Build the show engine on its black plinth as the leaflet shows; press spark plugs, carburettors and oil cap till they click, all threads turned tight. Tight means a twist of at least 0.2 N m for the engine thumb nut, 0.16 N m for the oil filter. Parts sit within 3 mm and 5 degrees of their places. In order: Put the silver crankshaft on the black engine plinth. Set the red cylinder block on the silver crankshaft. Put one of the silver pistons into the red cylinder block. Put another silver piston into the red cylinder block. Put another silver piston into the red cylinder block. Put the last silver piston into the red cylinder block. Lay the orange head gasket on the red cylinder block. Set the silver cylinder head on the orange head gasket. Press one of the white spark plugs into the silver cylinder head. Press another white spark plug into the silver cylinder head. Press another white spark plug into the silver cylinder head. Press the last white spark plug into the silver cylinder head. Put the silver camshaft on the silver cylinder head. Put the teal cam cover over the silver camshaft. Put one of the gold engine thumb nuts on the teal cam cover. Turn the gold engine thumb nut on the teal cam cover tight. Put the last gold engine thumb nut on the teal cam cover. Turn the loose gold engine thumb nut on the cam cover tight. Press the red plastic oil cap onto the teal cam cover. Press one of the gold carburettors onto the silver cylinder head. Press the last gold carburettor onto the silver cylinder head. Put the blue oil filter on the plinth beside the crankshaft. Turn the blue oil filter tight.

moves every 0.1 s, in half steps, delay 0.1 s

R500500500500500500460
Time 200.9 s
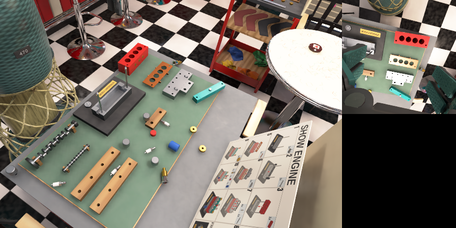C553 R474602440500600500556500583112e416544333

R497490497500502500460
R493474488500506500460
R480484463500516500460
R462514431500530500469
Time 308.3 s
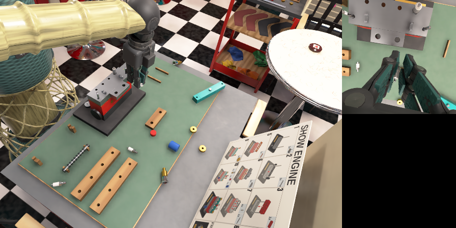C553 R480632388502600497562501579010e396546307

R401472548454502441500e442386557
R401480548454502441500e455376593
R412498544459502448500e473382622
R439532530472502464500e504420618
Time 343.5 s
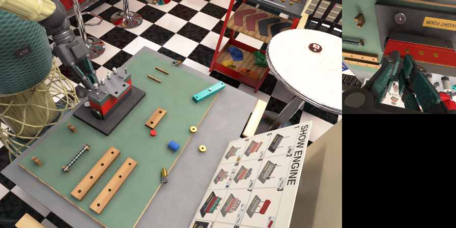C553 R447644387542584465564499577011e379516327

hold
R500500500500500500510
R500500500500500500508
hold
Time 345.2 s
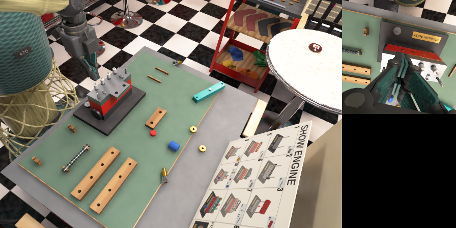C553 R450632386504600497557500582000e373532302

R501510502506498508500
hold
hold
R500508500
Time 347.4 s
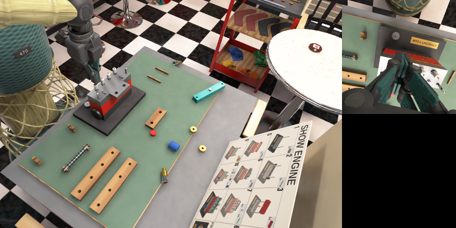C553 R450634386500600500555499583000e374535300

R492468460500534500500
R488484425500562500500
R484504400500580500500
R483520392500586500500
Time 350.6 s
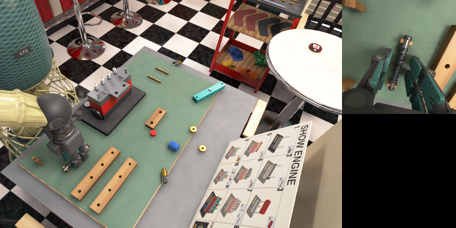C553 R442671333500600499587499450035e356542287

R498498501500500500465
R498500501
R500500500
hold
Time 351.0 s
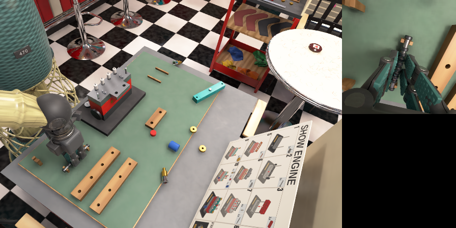C553 R441671332500600499587499450012e355542287

hold
hold
R500484500
R500462500
R501436502
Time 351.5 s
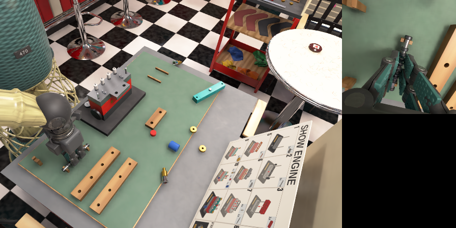C553 R442667332500600499587499450012e353541287

R501416502
R503398507
R507392517e464462522
R516400539e490456533
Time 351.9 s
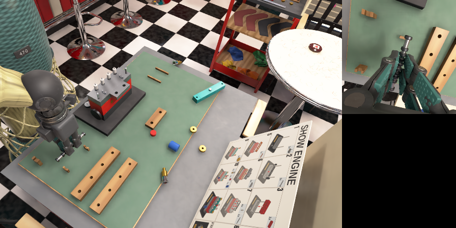C553 R442647334501600499587499450012e344534290

R526416563e516458539
R538438584e544460547
R541460598e561464552
R543476603e571468555
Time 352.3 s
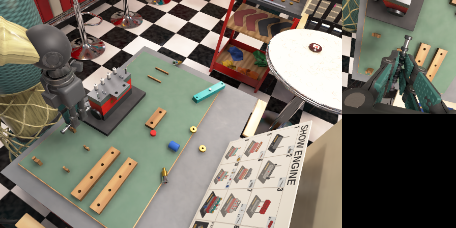C553 R449633350500600499587499450012e352525300

R544484605e574472558
R544486605e573476560
R544486605e571480561
R543490603e571484561
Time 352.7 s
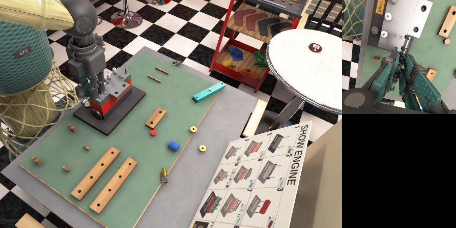C553 R459629373500600499587499450012e368519314

R541498598e569490560
R531520569e557500543
R516542537e542510523
R505542511e526512506
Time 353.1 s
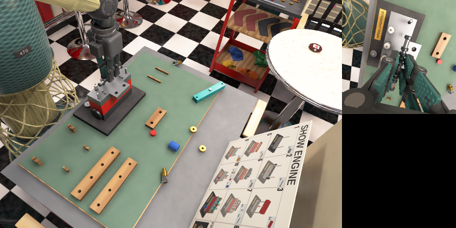C553 R465633389500600499587500450012e381518324

R501530502e515510500
R500516500e506504500
hold
hold
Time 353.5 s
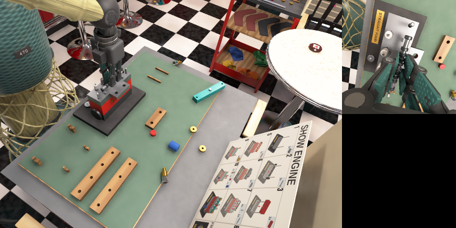C553 R465638389500600500587499450012e383520324

hold
hold
R500502500
R498506501500502500500
R498512501
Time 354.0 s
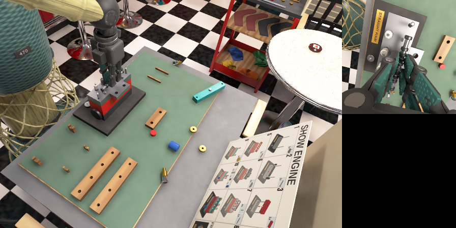C553 R465638389500600500587499450012e383520324

R500514500
R500514500
R500512500
hold
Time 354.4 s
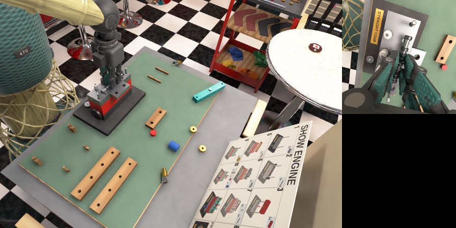C553 R465641388500600500586499450012e384520324

hold
hold
R500500500500500500510
R500500500500500500506
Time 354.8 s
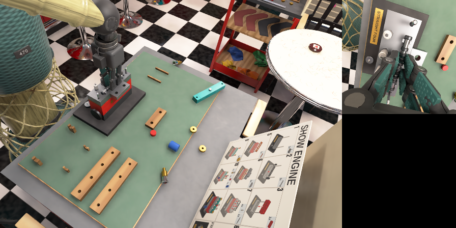C553 R465641388500600500586499450013e384521324

hold
hold
hold
hold
R501484502
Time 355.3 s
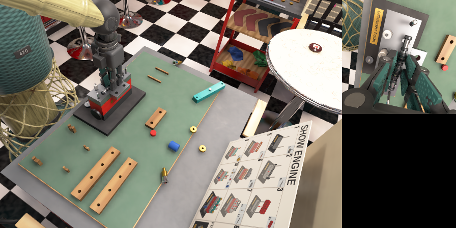C553 R465641388500600500586499450018e384521324

R501464502
R503446501
R510440502500500500515e481486501
R547462513500498500500e518500516
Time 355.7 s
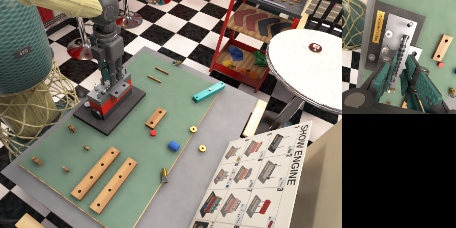C553 R466631389501600500586499450021e380518323

R585492523501496502500e563520530
R609520528501496502500
R614530528500496500500
R609532528499496498500
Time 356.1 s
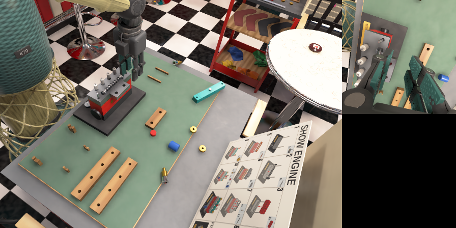C553 R487633394499600500588501452033e397525331

R609532528499496498500
R612534529499494498500e584554549
R612536529e581556553
R610534530501496497500e578562552
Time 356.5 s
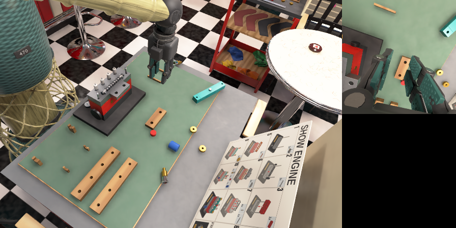C553 R510640400499600500589501455033e416537341

R610532530500496496500
R612534529498496496500
R612534529499496498500
R612534529501494497500
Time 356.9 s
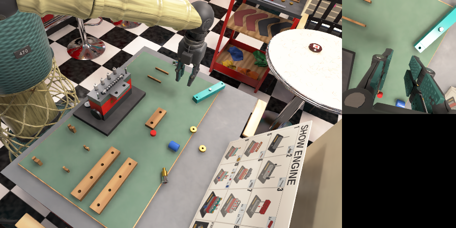C553 R534647406499600500591501458033e432554353

R609536528
R595542525498496496500e559602562
R576548520e547594554
R545544509
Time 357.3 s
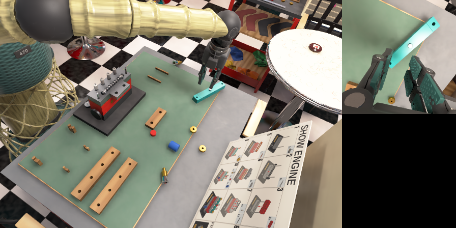C553 R554655412499600500592501460033e445575367

R517534504
R503518501
hold
hold
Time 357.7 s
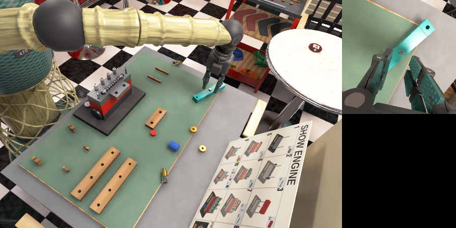C553 R557660412500600500592500460033e446580368

hold
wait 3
R499500498
hold
hold
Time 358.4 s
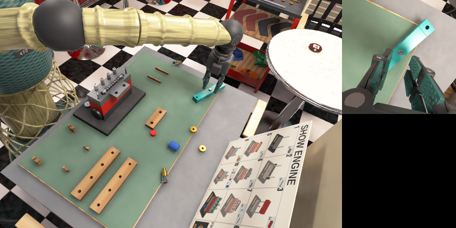C553 R557660412500600500592500461033e446579368

hold
R501512502500498500500
R502524504
R500532504
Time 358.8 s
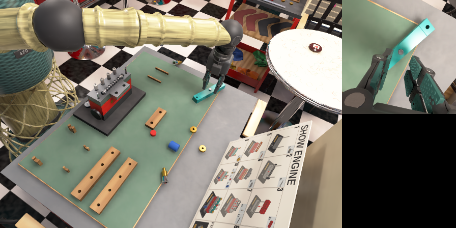C553 R557662412500600500592500461033e447581368

R499532503
R498526501
R500516500
R500508500
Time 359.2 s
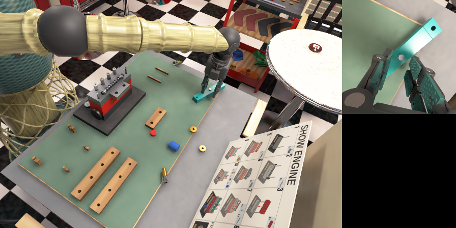C553 R557668412500600500592500461033e447584368

hold
R500500500500500500466
hold
hold
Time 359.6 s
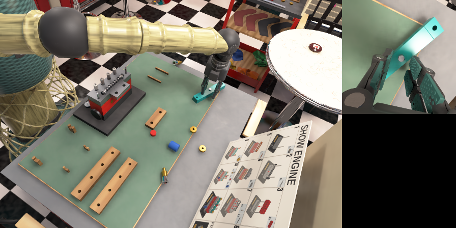C553 R557669412500600500592500461026e447584368

hold
hold
hold
R498482501
R493462499500498500500
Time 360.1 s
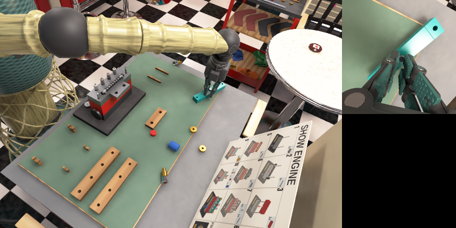C553 R557668412500600500592500461011e447583368

R468442492500496500500
R440434482500494500500
R417438472502490499500e450408423
R405448471503488501500
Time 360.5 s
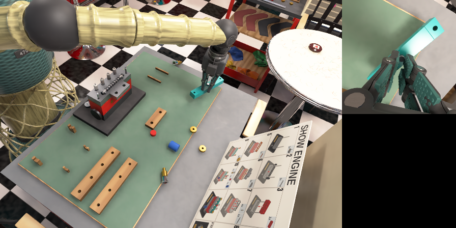C553 R548657410501600499594499465011e440568357

R399454471501488502500
R398454469499488503500
R398454469501486502500
R398456469502486504500e432440436
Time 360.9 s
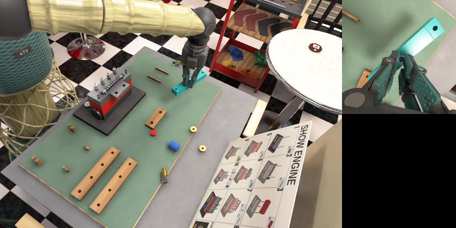C553 R527647404502600499596498474011e426552341

R398456469502488504500
R401456470499488503500
R398456469499488503500
R398456469501486502500
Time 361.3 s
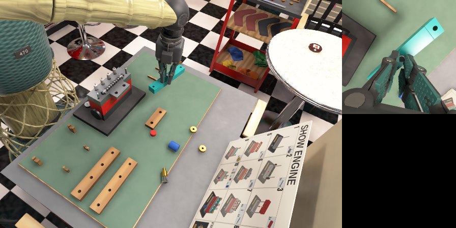C553 R505638397501600500599499483011e410540328

R398456469501486502500
R400456468501488502500e418464450
R401456470499488503500
R401458472499488503500
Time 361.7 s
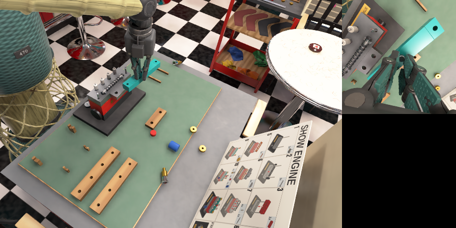C553 R484629390502600500600498493011e392532316

R409474473501488502500
R425490477502490504500
R455508486
R482520494
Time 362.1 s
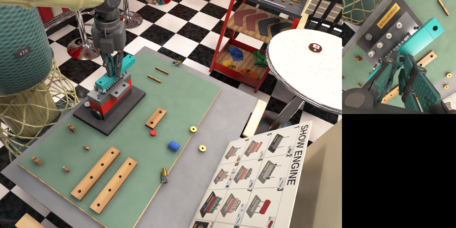C553 R466624385501600500600499500011e379531308

R497516499
R500506500
hold
hold
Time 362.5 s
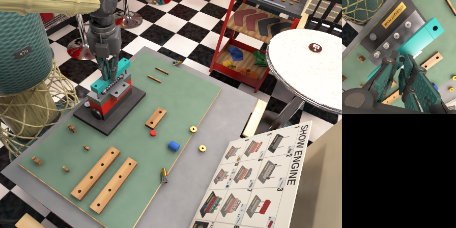C553 R465627384500600500600500500011e380531308

hold
hold
R499502503499498498500
R500506504
R501508502
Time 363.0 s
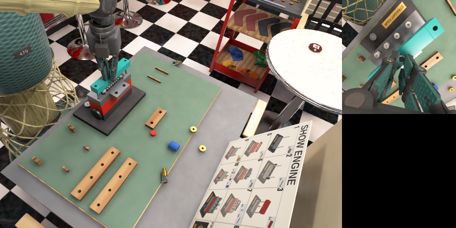C553 R465628385501600500600499501011e380531308

R500510500
R500512500
R500512500
R501512502
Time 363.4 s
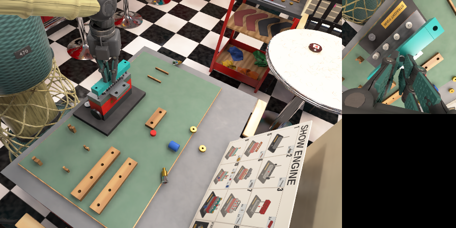C553 R465630385501600500600499501011e381532308

R501510502
R500506500
hold
hold
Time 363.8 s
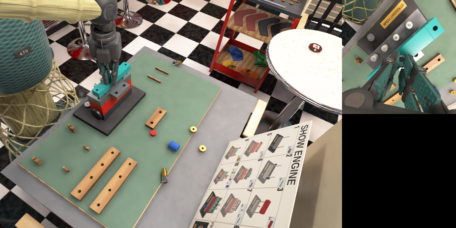C553 R465632385501600500600499501011e382533307

hold
R501510502
R501520502
R500522500
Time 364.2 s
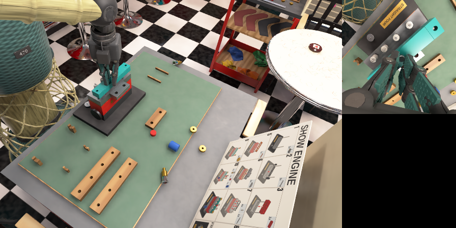C553 R465634385501600500600499501011e383533308

R500516500
hold
hold
hold
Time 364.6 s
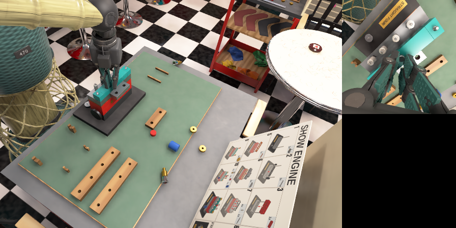C553 R465637385501600500600499501011e383534307

R500500500500500500510
R500500500500500500509
hold
hold
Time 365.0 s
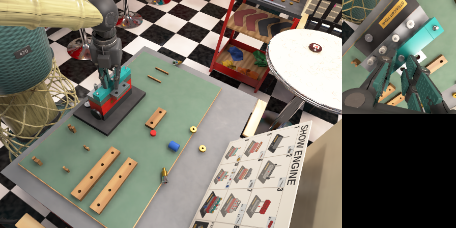C553 R465637385501600500600499501020e383534307

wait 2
R498482501
R504466500e490484507
R526460495
R555470487498502501527
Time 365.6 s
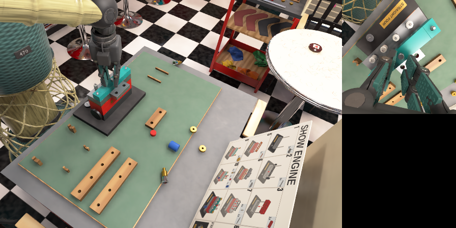C553 R466632385501600500600499501020e382532308

R585502480
R603534476500502500500
R609548476500504500500
R609548476
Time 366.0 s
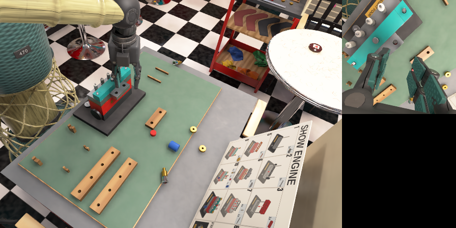C553 R485634380500600500600500500047e395540312

R609548476499504498500e569548525
R608550474e568550528
R608550474500504496500e568556528
R609548476e567560530
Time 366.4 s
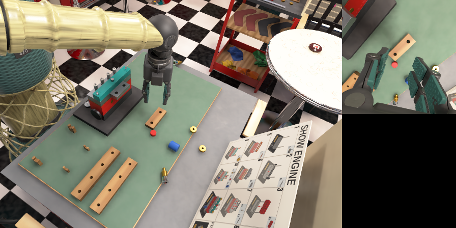C553 R508644375499600500600501497047e410552317

R609548476499502498500
R607550476499504498500
R594554480
R573556482498502496500
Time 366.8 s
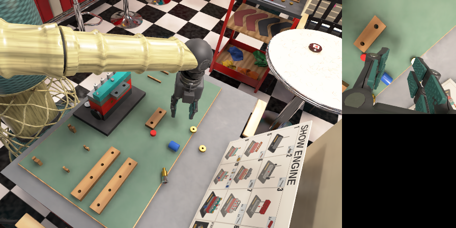C553 R531655370499600501600501494047e425567325

R543548488
R518536497
R504518500
hold
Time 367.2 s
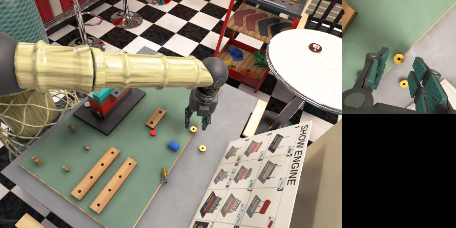C553 R539664368500600500600500494047e429574328

hold
R500514500
R499528498
R499536498
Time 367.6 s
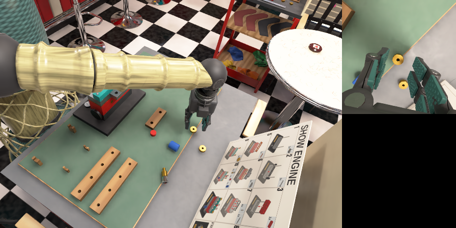C553 R539666368501600500600499494047e430575327

R500536500500502500500
R498526501
R498516501e504500505
R500508500e502498504
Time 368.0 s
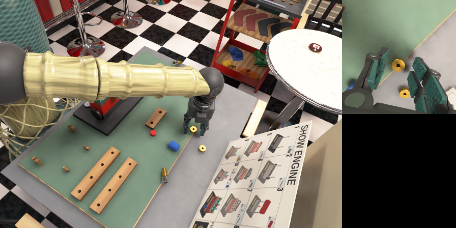C553 R539673367501600500600499493047e431577327

hold
R500500500
R500500500500500500460
R500500500500500500460
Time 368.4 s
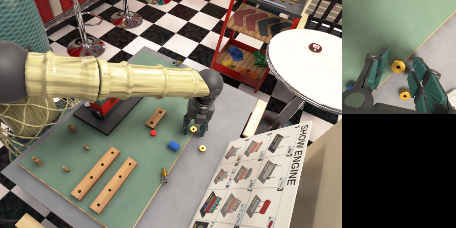C553 R539673367501600500600499493047e431578328

R500500500500500500460
R500498500500500500469
hold
hold
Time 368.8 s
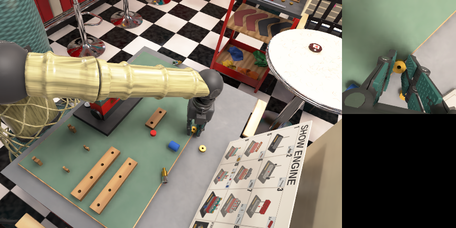C553 R539673367501600500600499493021e431578328

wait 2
R498480501
R493458505500498500500
R468438518500492500500
R440430534500484500500
